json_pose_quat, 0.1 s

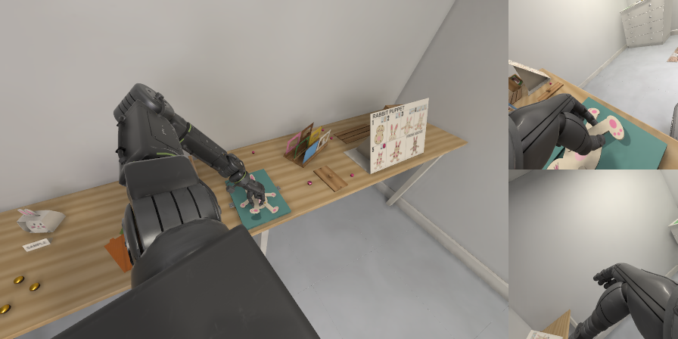R 541 -279 547, 75 63 -21, 65 -76 5, 81, tips 13 -10 103, 18 89 104, 3 90 105, -11 90 102, -24 88 86. L 322 386 65, -12 -21 -97, -85 52 0, 6, tips 13 -26 104, 14 -53 105, 5 -38 53, -9 -36 47, -18 -35 43. Base. Head 56 46. Camera 97 67 670, 39 58 -72, 83 -56 0
{"right": {"position": [0.541, -0.279, 0.547], "rotation": [0.199, -0.724, -0.285, -0.596], "gripper": 0.081, "thumb": [0.013, -0.010, 0.103], "index": [0.018, 0.089, 0.104], "middle": [0.003, 0.090, 0.105], "ring": [-0.011, 0.090, 0.102], "little": [-0.024, 0.088, 0.086]}, "left": {"position": [0.322, 0.386, 0.065], "rotation": [0.105, 0.486, -0.865, 0.060], "gripper": 0.006, "thumb": [0.013, -0.026, 0.104], "index": [0.014, -0.053, 0.105], "middle": [0.005, -0.038, 0.053], "ring": [-0.009, -0.036, 0.047], "little": [-0.018, -0.035, 0.043]}, "base": [0.000, 0.000, 0.000], "head": [0.978, 0.804]}

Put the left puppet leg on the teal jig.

{"left": {"position": [0.322, 0.381, 0.064], "rotation": [0.106, 0.481, -0.868, 0.059], "gripper": 0.000, "thumb": [0.015, -0.041, 0.100], "index": [0.016, -0.038, 0.100]}, "head": [0.976, 0.804]}
